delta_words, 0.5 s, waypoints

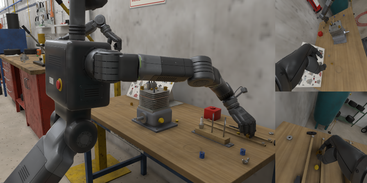R 500 452 975, 24 97 10, 37 0 -93, 3, tips 15 33 124, 17 59 125, 6 44 68, -10 40 60, -21 40 55. L -144 121 1462, 0 100 0, -92 0 40, 14, tips 16 -27 124, 15 -68 125, 6 -44 74, -10 -41 66, -22 -39 60. Base. Camera 1233, 0 24 97, 100 1 0

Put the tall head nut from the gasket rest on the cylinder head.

R up 16 close 3t502516494i502483494m500500496r500500497l500500498 L right 0 close 1t500500500i500500500m500501499r500500500l500500500 B500500500
